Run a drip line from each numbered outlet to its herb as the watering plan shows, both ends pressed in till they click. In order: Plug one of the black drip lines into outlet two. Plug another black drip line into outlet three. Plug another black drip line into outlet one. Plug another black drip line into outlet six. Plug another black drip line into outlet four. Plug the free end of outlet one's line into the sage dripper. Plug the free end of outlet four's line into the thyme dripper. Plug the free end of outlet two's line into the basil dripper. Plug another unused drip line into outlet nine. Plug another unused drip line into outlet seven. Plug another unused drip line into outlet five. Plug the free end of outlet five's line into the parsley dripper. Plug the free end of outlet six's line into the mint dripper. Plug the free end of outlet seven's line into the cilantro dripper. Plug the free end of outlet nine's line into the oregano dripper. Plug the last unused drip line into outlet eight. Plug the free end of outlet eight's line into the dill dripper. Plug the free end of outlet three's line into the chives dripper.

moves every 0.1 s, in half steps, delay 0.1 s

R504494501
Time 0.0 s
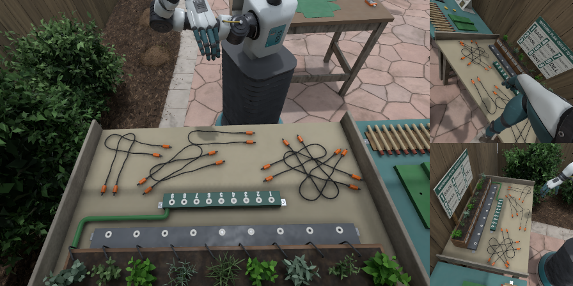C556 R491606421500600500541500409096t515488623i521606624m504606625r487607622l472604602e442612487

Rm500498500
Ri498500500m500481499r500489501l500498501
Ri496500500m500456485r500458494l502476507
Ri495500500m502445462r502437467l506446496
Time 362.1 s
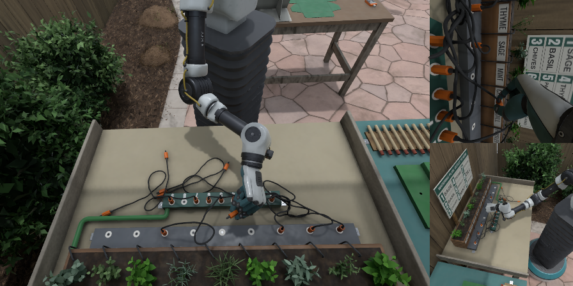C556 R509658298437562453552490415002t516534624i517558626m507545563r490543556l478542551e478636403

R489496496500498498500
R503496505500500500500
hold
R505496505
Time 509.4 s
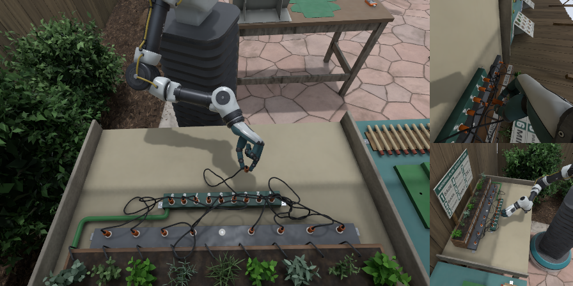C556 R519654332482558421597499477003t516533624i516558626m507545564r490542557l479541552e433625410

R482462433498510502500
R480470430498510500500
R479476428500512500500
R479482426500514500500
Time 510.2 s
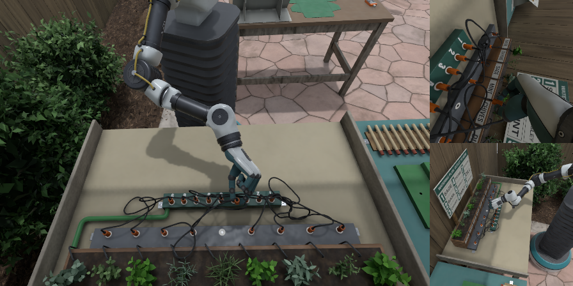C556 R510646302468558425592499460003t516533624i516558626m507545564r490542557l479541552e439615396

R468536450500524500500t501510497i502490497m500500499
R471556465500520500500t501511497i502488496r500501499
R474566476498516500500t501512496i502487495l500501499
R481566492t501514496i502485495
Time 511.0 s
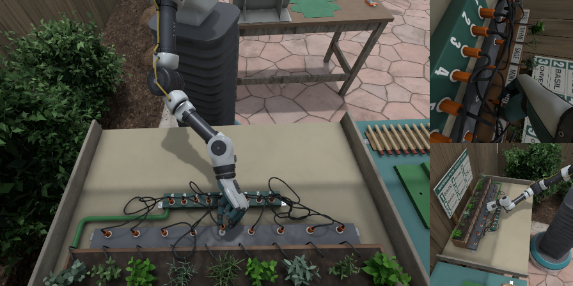C556 R500667292455558432584499445003t516534624i516558626m507545563r490543556l478542551e454624400

R500518502t500507498r500499501
Rm500500502
hold
R499496504
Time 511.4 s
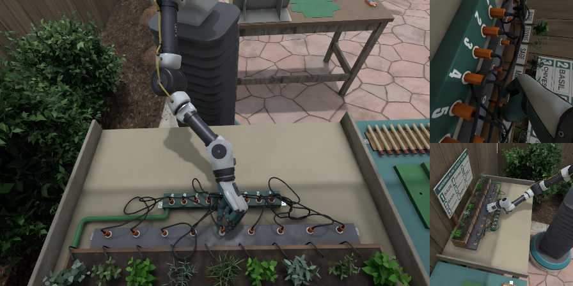C556 R500671292455558431584500445003t515533624i516558626m507545564r490542557l478541552e456625401

hold
hold
hold
R500500502498500502500
R500504500495500503500
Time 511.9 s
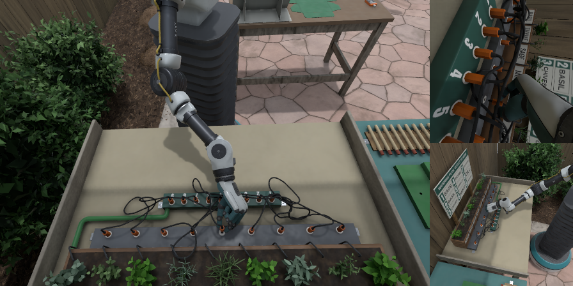C556 R500671292455557431584499445003t515533624i516558626m507545565r490542557l478541552e456625401

R500506500493500503500
R498506502493500503500
R499506504
R499506504498500502500
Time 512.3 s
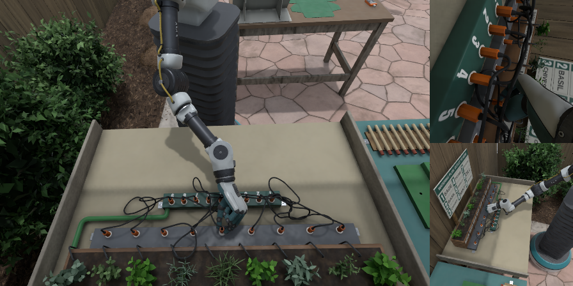C556 R500673291454554429584499445003t515533624i516558626m507545565r490542557l478541552e458626402

R502504502
R500504502
R502500502
R500500502
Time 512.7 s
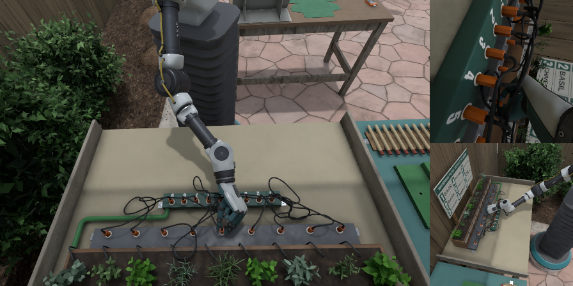C556 R500674291454553429584499445002t515534624i516557625m507545565r490542557l478541552e459627402

Rt501505499i501496499
R500500502t501504499i501496499m500500499
Rt500500502i500501502m499499510r500498509l501498508
Ri500500502
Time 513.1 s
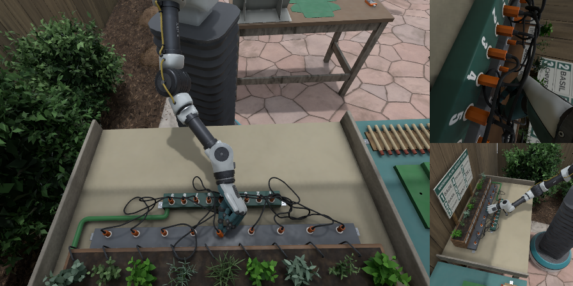C556 R500675291454553429584499445000t515539623i517551624m507545565r490542557l478541552e460627402

Rt500502501i500499501
Rt500505500i500495499m500500502
Rt500506500
Rt500507500
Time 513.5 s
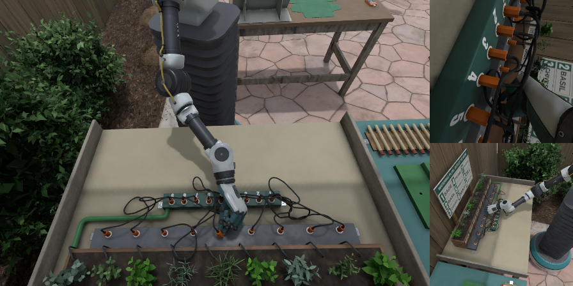C556 R500675291454553429584499445000t515539625i517551625m506544574r490540566l479539560e460627402

Rt500508499
Rt501507497i501495498
Rt502514495i502488495m500500498r500500498l500500498
Rt502519493i503482492m500500497r500500497l500500497
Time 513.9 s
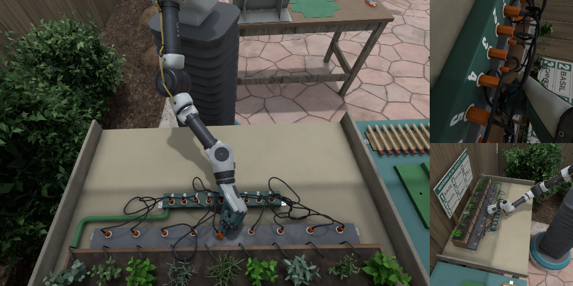C556 R500675291454553429584499445000t514540626i517550625m506543574r490540566l479539560e460627402

Rt502522493i503483493m500500497l501500497
Rm500500497r500500497l501501497
Rm500500497r500500497
Rm500500497l500500498
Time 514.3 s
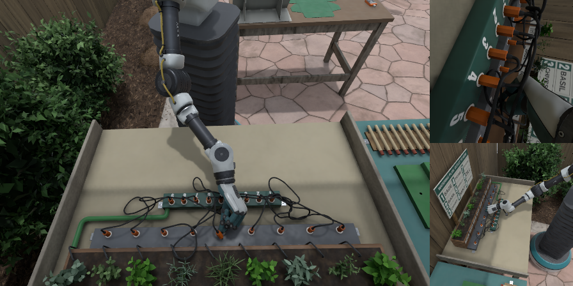C556 R500675291454553429584499445000t513541626i518549625m506544570r491540562l479540556e460627402

Rm500500497r500500497l500500498
Rm500500497l500500498
Rm500500497r500500497l500501498
Rm500500497r499501498l500501498
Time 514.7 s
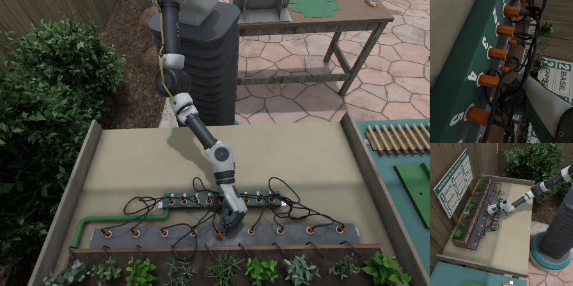C556 R500675291454553429584499445000t513541626i518549625m506544566r491540559l479540553e460627402

Rr499501498
Rm500501498l500501499
Rr500501499l500501499
Rm500501499
Rr500502499
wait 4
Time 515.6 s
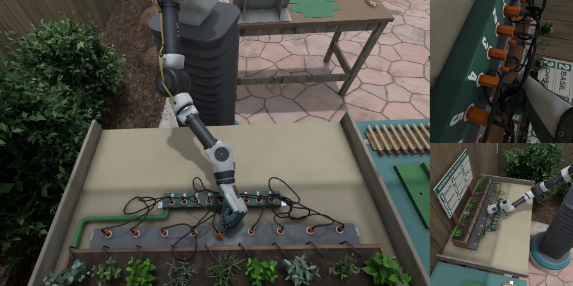C556 R500675291454553429584499445000t513541626i518549625m506545563r490543556l478542551e460627402

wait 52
Rt504519493
Rt503510496i501492496m500499503r500499502l500499501
Rt502495499i498508500m500498507r500498507l501498505
R498496502498500498500t502485499i498517500m500500508r500498506l500499505
R496494501495500495500i498517500m500500506l500499504
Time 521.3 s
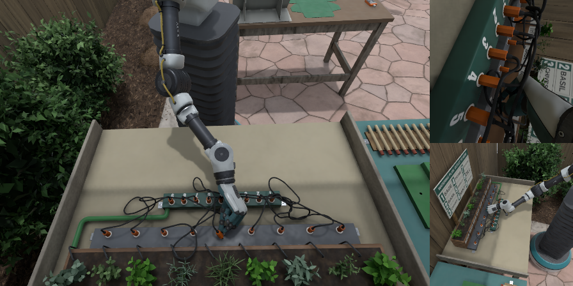C556 R500675291454553429584499445000t514539625i517553625m506543568r490541560l479540554e460627402

R494492499493500492500t501488500m500501504r500500502
R492492498492500488500t500493499r500500502l500500502
R491492496491498486500t500495499m500500502r500500502
R490492498489498485500r500500502
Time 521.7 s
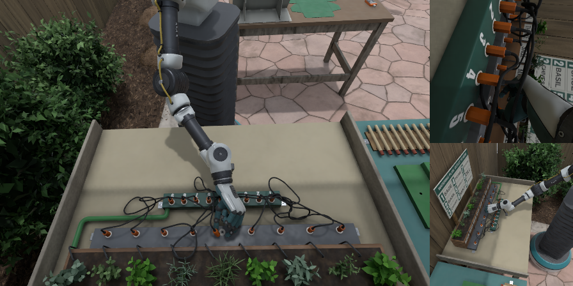C556 R499675290457553427583491445016t515525624i515568625m506544573r490541564l478540557e458626402

R492492498491498486500r500500502l501500501
R494494501494498489500
R496494501495498493500t499500501
Rt499501501l500499501
